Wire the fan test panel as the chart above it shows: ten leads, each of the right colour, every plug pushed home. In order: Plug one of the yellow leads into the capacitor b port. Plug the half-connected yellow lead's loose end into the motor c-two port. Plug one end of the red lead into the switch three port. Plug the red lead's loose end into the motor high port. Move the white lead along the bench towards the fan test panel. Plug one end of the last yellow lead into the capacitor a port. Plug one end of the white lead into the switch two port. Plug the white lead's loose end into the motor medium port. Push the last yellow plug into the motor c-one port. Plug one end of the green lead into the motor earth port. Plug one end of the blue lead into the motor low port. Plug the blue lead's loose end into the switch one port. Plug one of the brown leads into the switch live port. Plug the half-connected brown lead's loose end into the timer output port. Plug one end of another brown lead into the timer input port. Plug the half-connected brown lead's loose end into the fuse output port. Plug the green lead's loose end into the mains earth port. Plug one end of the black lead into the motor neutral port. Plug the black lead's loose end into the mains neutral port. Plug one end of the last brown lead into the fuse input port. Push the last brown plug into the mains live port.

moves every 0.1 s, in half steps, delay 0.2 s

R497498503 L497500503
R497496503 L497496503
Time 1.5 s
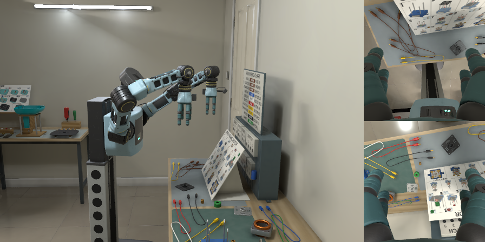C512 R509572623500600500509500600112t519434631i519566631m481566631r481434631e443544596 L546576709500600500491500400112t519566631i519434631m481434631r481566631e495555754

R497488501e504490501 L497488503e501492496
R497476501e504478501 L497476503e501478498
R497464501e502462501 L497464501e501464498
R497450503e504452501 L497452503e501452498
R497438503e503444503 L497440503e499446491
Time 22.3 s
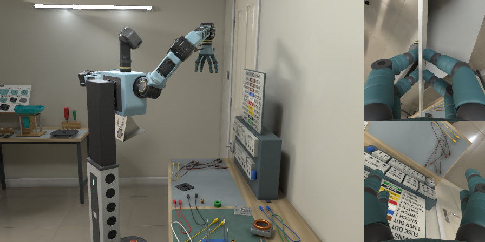C512 R538518705500600500441500580112t519434631i519566631m481566631r481434631e505490641 L388583842480597485578525557000t518503628i519491629m481490630r481502629e340541802

hold
Lt500483490i500535473m500538469
hold
L501496496
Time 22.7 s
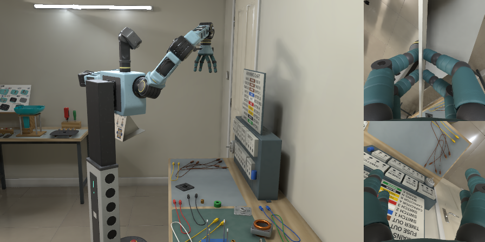C512 R537518705500600500441500580112t519434631i519566631m481566631r481434631e505490641 L387583842480597485578525557000t518503628i519491629m481490630r481502629e340541802

hold
hold
hold
R500500496500502500500
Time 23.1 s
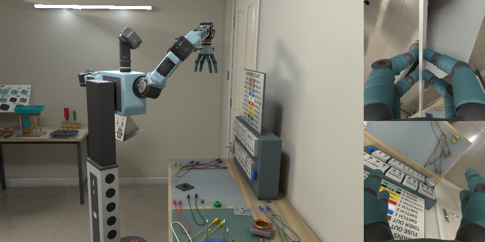C512 R537518705500600500441500580112t519434631i519566631m481566631r481434631e505490641 L387583842480597485578525557000t518503628i519491629m481490630r481502629e340541802

R501502492501506498500
R502504488501514498500
R504506484501522496500
R503508480501532496500
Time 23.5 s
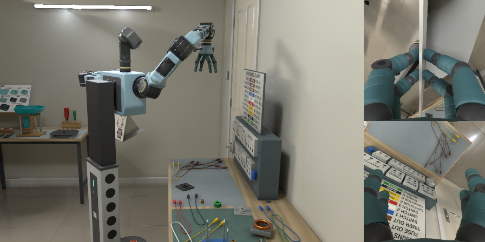C512 R537518705500600500443500582112t519434631i519566631m481566631r481434631e505491640 L388583842480597485578525557000t518503628i519491629m481490630r481502629e340541802

R504512478500540494500
R505516474500548494500
R507520470503558493500
R509526465505566493500
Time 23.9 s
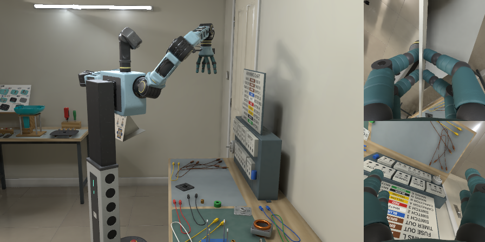C512 R538520702503600500460501592112t519434631i519566631m481566631r481434631e504491638 L387583842480597485578525557000t518503628i519491629m481490630r481502629e340541802

R510532461505572491500
R513540458507580492500
R516550457509586493500e496530454
R521566455511592493500e502542449
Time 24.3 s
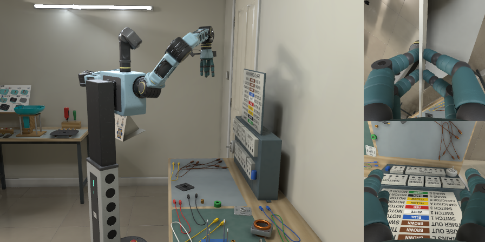C512 R540525697508600500498500600112t519434631i519566631m481566631r481434631e502493632 L387583842480597485578525557000t518503628i519491629m481490630r481502629e340541802

R526586454513596494500e512558445
R531614458517600496500e522580442
R532644465520600499500e532606442
R529670479525596503500e540634444
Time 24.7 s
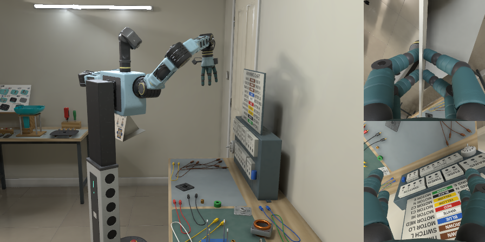C512 R544538690512599502548492587112t519434631i519566631m481566631r481434631e503501623 L387583842480597485578525557000t518503628i519491629m481490630r481502629e340541802

R516686497528592504500e541658453
R500692523535588504500e535678464
R485688556545584504500
R484672601565580498500e507702492
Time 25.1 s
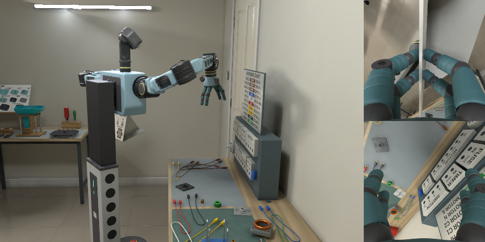C512 R548566689513599510585484550112t519434631i519566631m481566631r481434631e509524615 L388583842480597485578525557000t518503628i519491629m481490630r481502629e340541802

R495640645587570490500e495696509
R506590686606552478500e486684525
R504534713619528467500e484660537
R480478721626500459500e481636544
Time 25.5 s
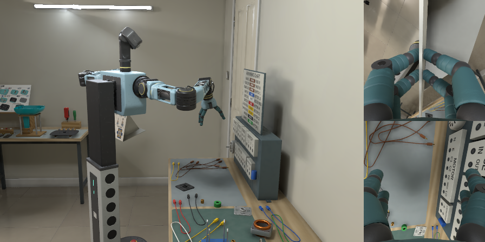C512 R548591709526588540595470503112t519434631i519566631m481566631r481434631e510554615 L388583842480597485578525557000t518503628i519491629m481490630r481502629e340541802

R438432714628474454500e480612548
R386394692627450447500e481592551
R341368658619430440500e489576553
R311356618608414427500
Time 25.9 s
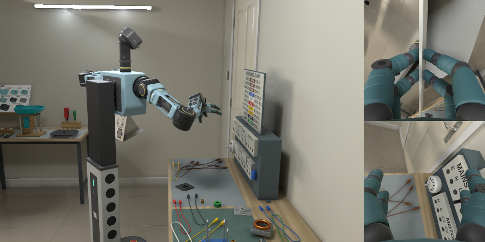C512 R543583745537537585587455481112t519434631i519566631m481566631r481434631e508574623 L388583842480597485578525557000t518503628i519491629m481490630r481502629e340541802

R302360574596406410500e512540560
R307382531586406389500e524522560
R311432498572408369500e535506562 Lt500483491i500535472m500538468r500467474
R312508479553410362500e536502563
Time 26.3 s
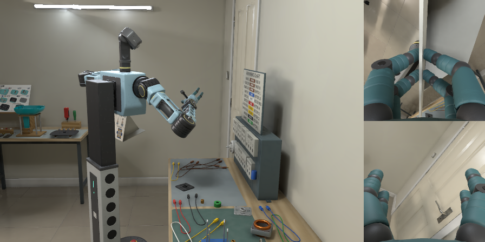C512 R513559762495476597568428486112t519434631i519566631m481566631r481434631e509582632 L387583842480597485578525557000t518503628i519491629m481490630r481502629e340541802

R321584472532414367500e532502563
R338646470509420378500e523506560
R365682467491428388500e515510557
R394698465477438395500e510512553
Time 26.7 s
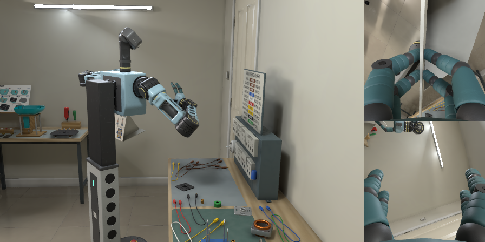C512 R482565759435481574511402484112t519434631i519566631m481566631r481434631e513583642 L388583842480597485578525557000t518504629i519491629m481490630r481502629e340541802

R425702461471446400500e509510550
R455700460466454402500e507510550
R484690458465460406500e506508547
R509674459466466408500e504506546
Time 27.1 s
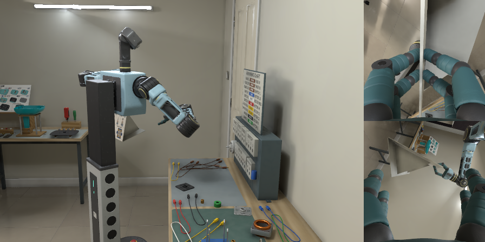C512 R466598753418530549462408492112t519434631i519566631m481566631r481434631e514586649 L387583842480597485578525557000t518504629i519491629m481490630r481502629e340541802

R529654462467472411500e505506544
R544634467470478414500e504504542
R555612472472484419500e502506539
R564592477477488423500e501504537
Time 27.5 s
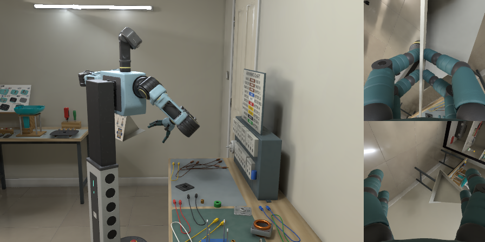C512 R469625747436572527424435496112t519434631i519566631m481566631r481434631e514587656 L387583842480597485578525557000t518504629i519491629m481490630r481502629e340541802

R567574480481490431500e501504532
R567556486483494436500e500502530
R562542489487496444500e498502527
R556530493491498450500e498502523
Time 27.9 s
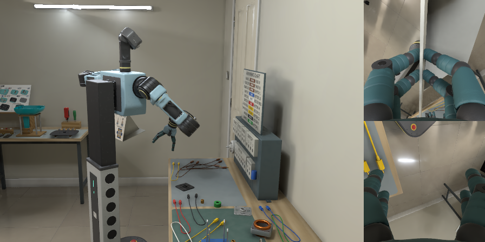C512 R480639743468594514405468497112t519434631i519566631m481566631r481434631e514588661 L387583842480597485578525557000t518504629i519491629m481490630r481502629e340541802

R549520495493498457500e499502519
R540514496495500466500e498502516
R529508496496500475500
R521504495498500482500
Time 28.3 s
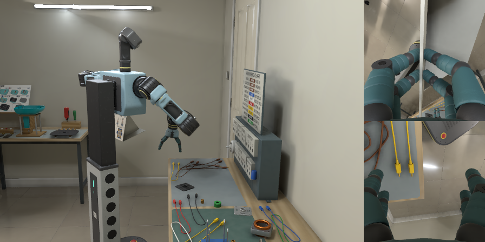C512 R488643743492599509400492497112t519434631i519566631m481566631r481434631e514588664 L387583842480597485578525557000t518504629i519491629m481490630r481502629e340541802

hold
hold
R501500498
hold
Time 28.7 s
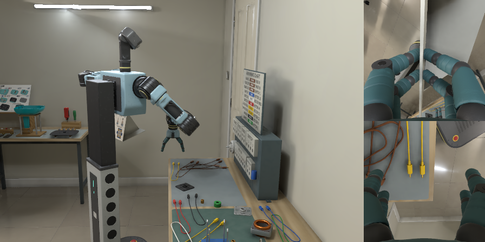C512 R491644742499600508400500497112t519434631i519566631m481566631r481434631e514588665 L387583842480597485578525557000t518504629i519491629m481490630r481502629e340541802

hold
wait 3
R500498494
hold
hold
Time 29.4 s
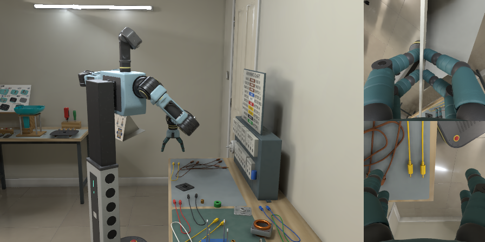C512 R491644743500600508400500497112t519434631i519566631m481566631r481434631e514588665 L387583842480597485578525557000t518504629i519491629m481490630r481502629e340541802

hold
hold
R499516497t500508500i500492500m500492500r500508500
R499538497t500512500i500488500m500488500r500512500
R499570497t500511500i500488500m500488500r500512500 Lr500468475
